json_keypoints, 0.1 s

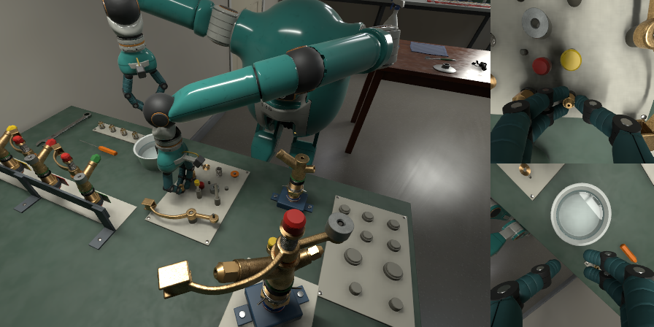R 401 -317 175, -1 0 -100, 77 -64 0, 27, tips 0 -23 145, 12 21 146, -12 21 146. L 535 -152 29, 0 -1 -100, 100 0 0, 5, tips 0 10 146, 12 -12 147, -12 -12 147. Base. Camera 881 174 537, -67 -27 -69, -39 92 2
{"right": {"points": [401.7, -316.8, 294.8, 382.7, -302.2, 174.9, 418.6, -332.1, 174.7], "thumb": [0.0, -22.5, 145.3], "index": [11.5, 21.4, 146.5], "middle": [-11.5, 21.4, 146.5]}, "left": {"points": [535.2, -151.2, 148.8, 547.1, -151.8, 28.8, 522.1, -151.8, 28.9], "thumb": [0.0, 10.5, 146.4], "index": [11.5, -11.8, 147.0], "middle": [-11.5, -11.5, 147.1]}, "base": [0.0, 0.0, 0.000]}

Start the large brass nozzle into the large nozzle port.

{"right": {"points": [402.0, -316.8, 294.5, 383.0, -302.3, 174.6, 418.7, -332.2, 174.4], "thumb": [0.0, -22.9, 145.2], "index": [11.5, 21.9, 146.4], "middle": [-11.5, 21.9, 146.4]}, "left": {"points": [535.1, -151.2, 149.3, 546.4, -151.9, 29.2, 522.6, -151.8, 29.3], "thumb": [0.0, 11.0, 145.1], "index": [11.5, -6.3, 146.4], "middle": [-11.5, -12.5, 146.3]}}
